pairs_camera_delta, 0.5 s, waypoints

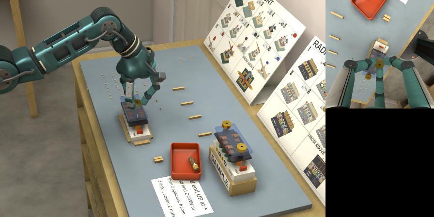R -69 -19 1283, -2 80 60, -98 11 -18, 18, tips 0 -18 151, 15 9 151, -14 8 151. Base. Camera 1737, 2 -80 -61

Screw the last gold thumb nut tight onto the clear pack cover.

position x=-1 y=-3 z=+5 rotation rx=+0.6 ry=-0.6 rz=-0.5 grip=-14 thumb thumb_x=+0 thumb_y=+7 thumb_z=-3 index index_x=-8 index_y=-6 index_z=-4 middle middle_x=+8 middle_y=-4 middle_z=-4 | base forward=+0 left=+0 turn_left=+0.0
